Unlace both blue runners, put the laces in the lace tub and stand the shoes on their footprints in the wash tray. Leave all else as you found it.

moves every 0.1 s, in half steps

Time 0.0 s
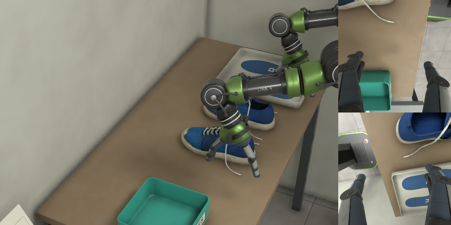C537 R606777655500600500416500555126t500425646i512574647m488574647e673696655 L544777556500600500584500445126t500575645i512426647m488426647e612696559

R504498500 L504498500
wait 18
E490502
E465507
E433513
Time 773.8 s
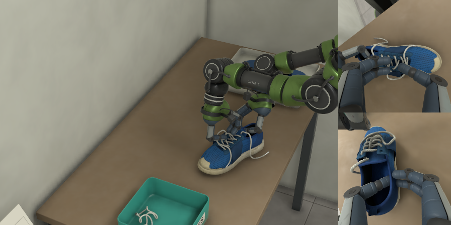C537 R557794615442574467452500587001t500489628i512504628m488509631e652708628 L545783594540591504424536446013t500515630i512486631m488485630e599705544

L520536495472510502500t500499500i500502500m500502500
L521526504
L524520509
L523518512
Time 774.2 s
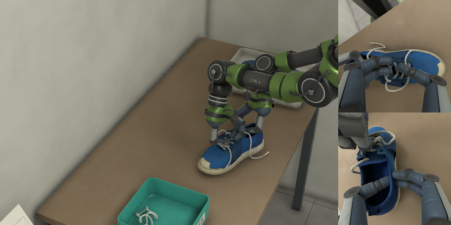C537 R557794615442574467452500588001t500489628i512504628m488509631e652708628 L548788594540592494422530446010t500514630i512487631m488486630e598704549

L521516512
L515512509
hold
Lm500499502
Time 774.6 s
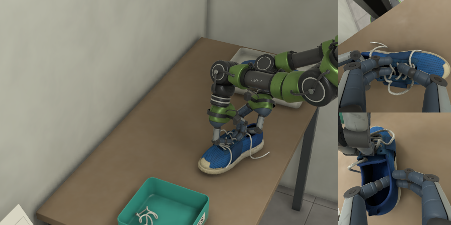C537 R557794615441574468451500587001t500489628i512504628m488509631e652708628 L550789595539592494422530446010t500514629i512487631m488487630e598704549

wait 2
Lm500499501
Lt500496501i500505500m500505500
hold
Li500505500m500505500
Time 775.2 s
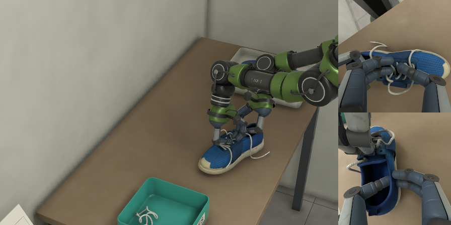C537 R557794615442574467451500587001t500489628i512504628m488509631e652708628 L550789595539592494422530446005t500512629i512491631m488491631e598704550

Lt500501501i500505500m500506500
Li500505500m500506500
Li500505499m500506499
Li500505500m500506499
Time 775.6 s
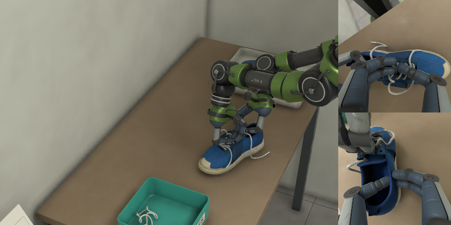C537 R557794615442574467451500587001t500489628i512504628m488509631e652708628 L550789595539592494422530446001t500513629i512496631m488495631e598704550

Lt500497499i500502499m500503498
Li500502499m500503498
Lt500496499
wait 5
L504502500
hold
hold
L504502500
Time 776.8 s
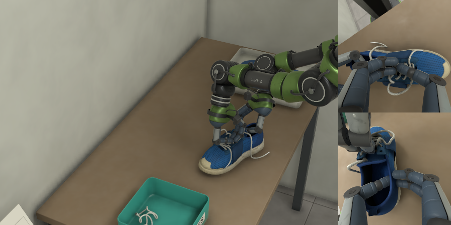C537 R557794615442574467451500587001t500489628i512504628m488509631e652708628 L550789595539592494422530446000t500512629i512498630m488497631e598704550

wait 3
L503502501
L502500499
L500500500
L497498499m500503498
L496496500t500497499i500501499m500504498
L491494500t500496498i500502499
